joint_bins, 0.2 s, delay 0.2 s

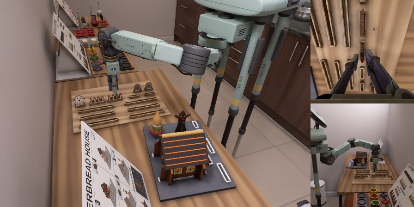R joints -32 109 85 105 70 90 -53, 664 -189 76, 0 0 -100, -36 -93 0, 21. Torso joints 574. Base. Camera 1081 579 618, -53 -61 -59, -77 64 3

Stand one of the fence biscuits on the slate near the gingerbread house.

128 125 133 131 133 123 126 45 128 128 128 128
